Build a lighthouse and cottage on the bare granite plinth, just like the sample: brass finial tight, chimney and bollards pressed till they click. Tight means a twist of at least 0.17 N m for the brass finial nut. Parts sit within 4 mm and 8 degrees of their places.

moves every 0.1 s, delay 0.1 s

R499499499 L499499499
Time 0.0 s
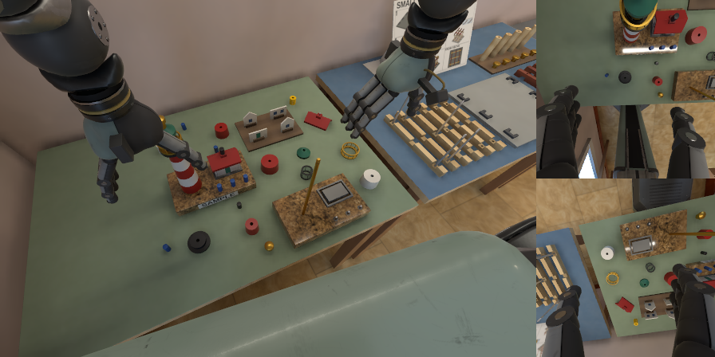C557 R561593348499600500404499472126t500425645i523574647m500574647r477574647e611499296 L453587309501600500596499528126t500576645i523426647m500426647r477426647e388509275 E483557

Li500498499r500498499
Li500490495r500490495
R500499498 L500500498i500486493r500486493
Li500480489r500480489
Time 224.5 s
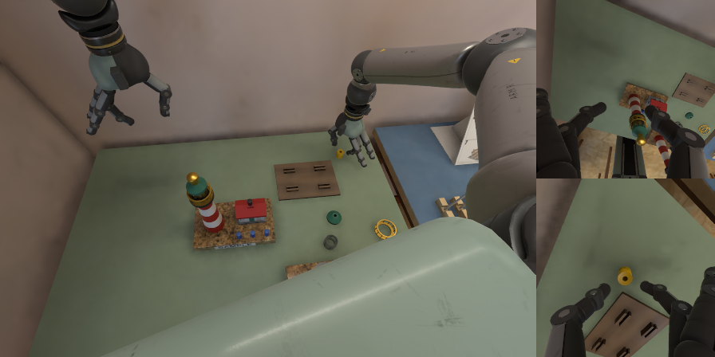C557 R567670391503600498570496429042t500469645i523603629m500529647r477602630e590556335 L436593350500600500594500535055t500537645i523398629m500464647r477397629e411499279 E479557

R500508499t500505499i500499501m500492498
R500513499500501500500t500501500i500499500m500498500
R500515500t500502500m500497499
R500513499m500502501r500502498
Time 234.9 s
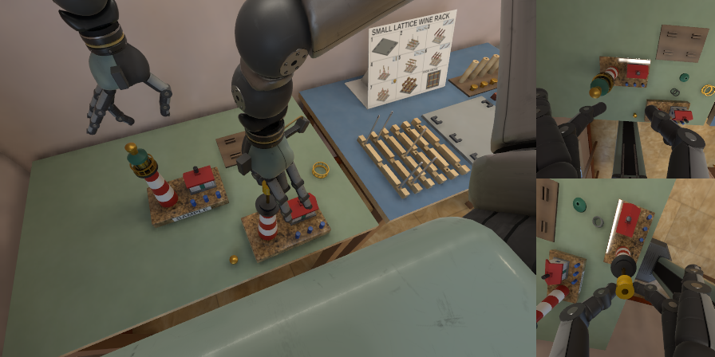C557 R500610315503600497569496428017t500480644i523587641m500516646r477578645e564508332 L437592350500600500594500535055t500537645i523398629m500464647r477397629e412499279 E479557

R500510499
R500519499
R500524499
R500524498e491513507
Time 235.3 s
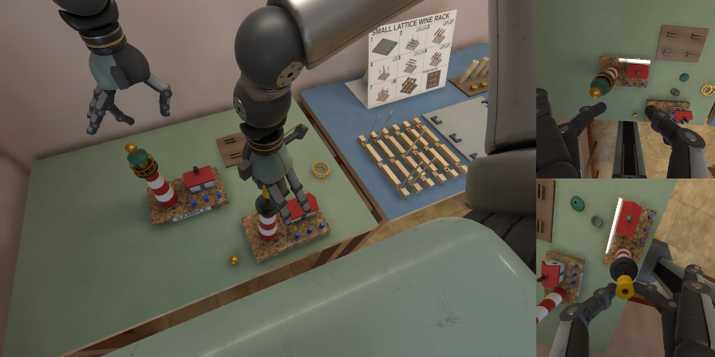C557 R500617315503600497569496428017t500480644i523587641m500516646r477578645e562512335 L437592350500600500594500535055t500537645i523398629m500464647r477397629e412499279 E479557

R500518498
R500512499
R500507499
R500503498
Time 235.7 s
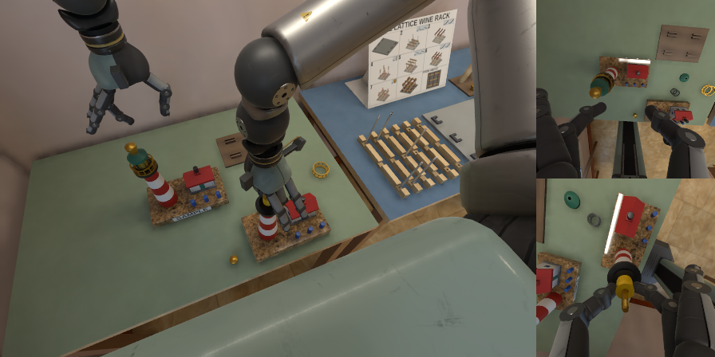C557 R500623315503600497569496428017t500480644i523587641m500516646r477578645e559515337 L437592350500600500594500535055t500537645i523398629m500464647r477397629e412499279 E479557

hold
hold
R500500499500499500500t500510496m500486495
Rt500503499i500501500m500495499
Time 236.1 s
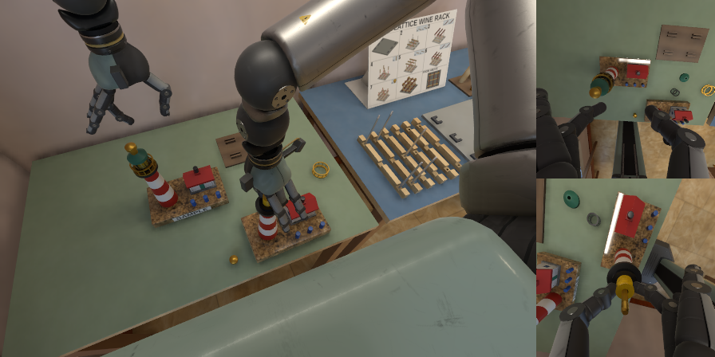C557 R500623315503600497570496429018t500480644i523587641m500516646r477578645e559515337 L437592350500600500594500535055t500537645i523398629m500464647r477397629e412499279 E479557

Rt500499500m500501500
hold
Rt500499500
R500499499t500499500i500499501m500501500
R500493499t500497500i500500501m500503500
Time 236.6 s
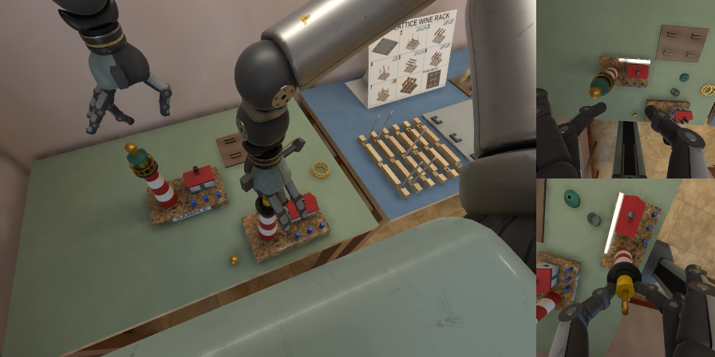C557 R500624315503600497570496429021t500479645i523588641m500518647r477578645e559515337 L437592350500600500594500535055t500537645i523398629m500464647r477397629e412499279 E479557

R500486499t500492500i500505497m500509500r500508496
R501483499t500489500i500508495m500511500r500514492
R503485501t500488500i500509493m500512500r500517490
R509496509t500487500i500506496m500512500r500513491
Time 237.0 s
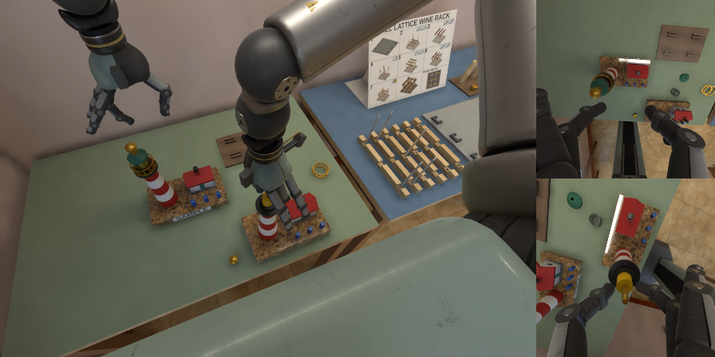C557 R500618316503600497570496429037t500471645i523592638m500526647r477586641e562512335 L437592350500600500594500535055t500537645i523398629m500464647r477397629e412499279 E479557

R516510518t500487500i500509493m500512500r500511492
R524524527t500487500i500507494m500512500r500509493e524517504
R530534534500499500500t500489500m500511500r500506495e527521504
R533538537t500493500r500504497
